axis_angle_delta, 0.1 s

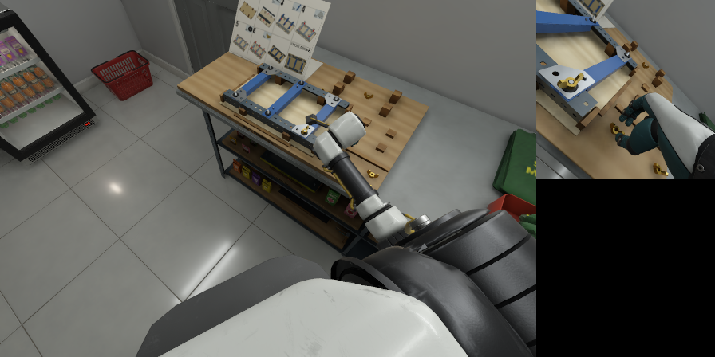R 429 -475 66, 0 -1 -100, 60 -80 0, 21, tips 15 29 124, 23 65 125, 6 64 125, -9 40 66, -21 39 59. Base. Head -26 57. Camera 54 -35 709, 48 -23 -84, -44 -90 0

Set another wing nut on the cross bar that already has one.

position: 0.1 0.0 -0.3; gripper: 2.1; thumb: 0.0 0.0 0.0; index: 0.0 -0.1 0.1; middle: 0.0 0.0 0.0; ring: 0.0 0.0 0.0; little: 0.0 0.0 0.0
base: 0.0 0.0 0.0
